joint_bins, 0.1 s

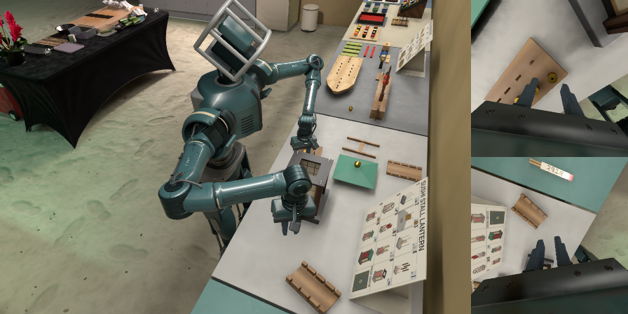R joints 122 76 -111 107 -79 97 -90, 399 -388 320, -1 1 -100, -86 -51 0, 21. L joints 86 55 -123 130 63 -65 27, 295 213 72, 0 0 -100, -81 -58 0, 46. Torso joints 488. Base. Camera 502 -935 1086, -33 67 -66, 91 41 -4

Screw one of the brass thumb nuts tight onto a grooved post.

128 128 128 128 128 128 128 48 127 128 128 127 127 129 128 107 128 128 128 128
